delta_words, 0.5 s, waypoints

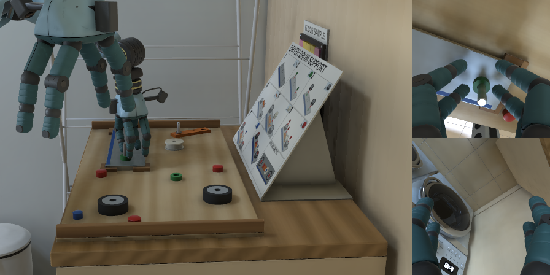R -141 169 662, 0 100 0, 50 0 87, 112, tips 19 -66 131, 19 66 131, -19 66 131, -19 -66 131. L -163 429 1331, 5 100 2, 42 0 -91, 33, tips 19 25 131, 19 -25 131, -19 -24 130, -19 23 130. Base. Camera 473, 0 29 96, 100 -1 0

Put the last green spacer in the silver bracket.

R right 0 tipaway 0i500500500m500500500 L right 51 up 54 near 40 tipaway 0 open 1t500500500i500500500m500499501r500502500 B500500500
